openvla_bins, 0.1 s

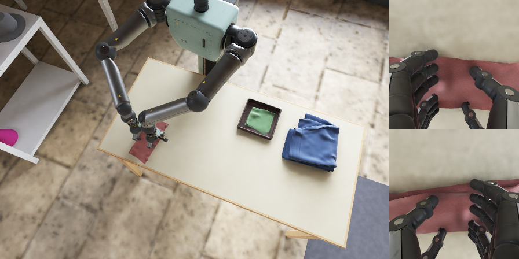R -316 26 1539, 13 41 90, 49 -82 30, 48, tips 0 -34 145, 23 31 146, 0 32 146, -23 32 147. L -234 68 1520, 1 36 93, -48 82 -31, 47, tips 0 33 145, 23 -32 147, 0 -32 147, -23 -32 147. Base. Camera 1443, -3 -38 -93

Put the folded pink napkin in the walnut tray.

128 128 127 129 125 129 97 128 128 128 128 128 128 128 128 128 128 128 128 128 128 128 128 127 128 100 128 128 128 128 128 128 128 128 128 128 128 128 128 128 128
